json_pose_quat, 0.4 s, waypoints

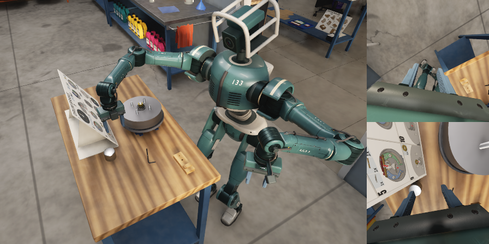R 544 -286 143, -1 0 -100, -98 21 1, 66. L 383 359 206, 0 0 -100, 50 -87 0, 46. Base. Camera 934 547 947, -53 -53 -67, -71 70 1
{"right": {"position": [0.544, -0.286, 0.143], "rotation": [0.004, 0.628, -0.778, -0.006], "gripper": 0.066}, "left": {"position": [0.383, 0.359, 0.206], "rotation": [0.002, 0.966, 0.259, -0.002], "gripper": 0.046}, "base": [0.000, 0.000, 0.000]}

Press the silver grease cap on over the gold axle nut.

{"right": {"position": [0.598, -0.270, 0.122], "rotation": [0.004, 0.856, -0.517, -0.001], "gripper": 0.070}, "left": {"position": [0.384, 0.359, 0.206], "rotation": [-0.001, 0.966, 0.259, -0.004]}}
